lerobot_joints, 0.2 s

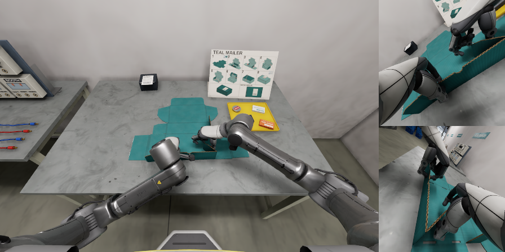R joints 27 37 -43 114 59 -58 -15, 541 -66 46, 2 16 -99, 33 93 16, 28, tips 15 20 122, 17 81 124, 6 47 80, -11 44 72. L joints 16 18 -53 123 -9 -98 59, 484 63 55, 1 0 -100, -100 -3 -1, 0, tips 18 -42 121, 20 -56 120, 7 -48 68, -12 -47 60. Torso joints 794. Base. Head 0 49. Camera 129 -1 670, 66 0 -76, 0 -100 0
{"right_j1.pos": 26.7, "right_j2.pos": 37.0, "right_j3.pos": -43.1, "right_j4.pos": 113.9, "right_j5.pos": 59.1, "right_j6.pos": -57.8, "right_j7.pos": -14.6, "right_grip.pos": 27, "right_thumb_x.pos": 14.8, "right_thumb_y.pos": 20.4, "right_thumb_z.pos": 121.9, "right_index_x.pos": 16.5, "right_index_y.pos": 81.4, "right_index_z.pos": 123.7, "right_middle_x.pos": 6.4, "right_middle_y.pos": 47.2, "right_middle_z.pos": 80.0, "right_ring_x.pos": -10.8, "right_ring_y.pos": 43.6, "right_ring_z.pos": 71.5, "left_j1.pos": 16.1, "left_j2.pos": 17.8, "left_j3.pos": -53.0, "left_j4.pos": 122.8, "left_j5.pos": -9.2, "left_j6.pos": -98.2, "left_j7.pos": 59.3, "left_grip.pos": 0, "left_thumb_x.pos": 18.4, "left_thumb_y.pos": -41.8, "left_thumb_z.pos": 120.6, "left_index_x.pos": 20.0, "left_index_y.pos": -56.2, "left_index_z.pos": 120.3, "left_middle_x.pos": 7.0, "left_middle_y.pos": -48.3, "left_middle_z.pos": 67.7, "left_ring_x.pos": -11.6, "left_ring_y.pos": -46.8, "left_ring_z.pos": 60.2, "t1.pos": 794.4, "forward.pos": 0.0, "left.pos": 0.0, "turn_left.pos": 0.0, "pan.pos": 0.0, "tilt.pos": 49.0}

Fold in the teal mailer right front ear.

{"right_j1.pos": 28.5, "right_j2.pos": 32.3, "right_j3.pos": -44.5, "right_j4.pos": 112.5, "right_j5.pos": 47.1, "right_j6.pos": -63.0, "right_j7.pos": -2.1, "right_grip.pos": 27, "right_thumb_x.pos": 14.5, "right_thumb_y.pos": 20.5, "right_thumb_z.pos": 121.8, "right_index_x.pos": 16.5, "right_index_y.pos": 80.4, "right_index_z.pos": 123.7, "right_middle_x.pos": 6.3, "right_middle_y.pos": 46.5, "right_middle_z.pos": 80.1, "right_ring_x.pos": -10.8, "right_ring_y.pos": 43.8, "right_ring_z.pos": 71.5, "left_j1.pos": 15.7, "left_j2.pos": 17.9, "left_j3.pos": -53.3, "left_j4.pos": 121.8, "left_j5.pos": -9.1, "left_j6.pos": -97.2, "left_j7.pos": 59.5, "left_grip.pos": 0, "left_thumb_x.pos": 20.4, "left_thumb_y.pos": -63.4, "left_thumb_z.pos": 111.2, "left_index_x.pos": 23.7, "left_index_y.pos": -38.9, "left_index_z.pos": 110.4, "left_middle_x.pos": 7.0, "left_middle_y.pos": -48.4, "left_middle_z.pos": 67.7, "left_ring_x.pos": -11.6, "left_ring_y.pos": -46.9, "left_ring_z.pos": 60.2, "t1.pos": 793.7, "forward.pos": 0.0, "left.pos": 0.0, "turn_left.pos": 0.0, "pan.pos": 0.1, "tilt.pos": 49.0}
